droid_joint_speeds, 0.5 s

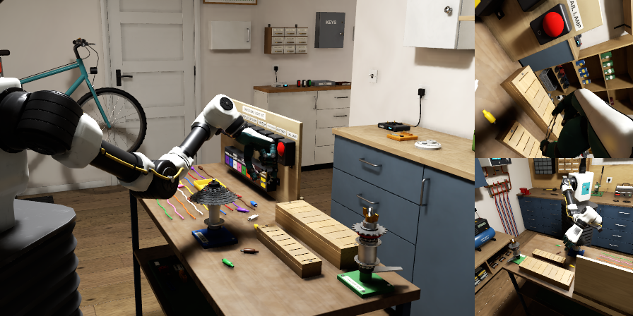R joints 52 13 62 -36 -97 22, 558 -467 180, -36 -30 -88, 64 -77 0, 29, tips 15 15 124, 15 76 125, 7 43 71, -10 41 63, -22 39 57. Torso joints 378. Base. Camera -752 -785 581, 93 28 -25, 29 -96 1

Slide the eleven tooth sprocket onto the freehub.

[-0.06, -0.32, -0.03, -0.79, -0.24, -0.35, 0.85, 0.000, 0.000, 0.000, 0.000, 0.000, 0.000, 0.000, 0.000, 0.000, 0.000, 0.000, 0.000, 0.000, 0.000, 0.000, 0.000, 0.000, 0.000, 0.000]
